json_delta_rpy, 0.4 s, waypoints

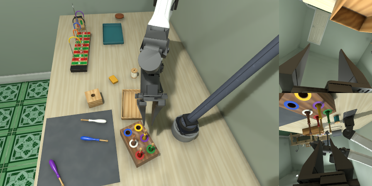R 166 9 146, 14 81 -58, -99 16 -1, 22. L 352 298 126, 96 -11 -24, 8 99 -14, 75. Camera 270 249 634, -16 -58 -80, -98 19 6

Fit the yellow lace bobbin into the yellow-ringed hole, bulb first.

{"right": {"position": {"x": 1.1, "y": -6.3, "z": -1.0}, "rotation": {"roll": -0.1, "pitch": -0.1, "yaw": -0.5}}, "left": {"position": {"x": 0.0, "y": -0.1, "z": 0.0}}}
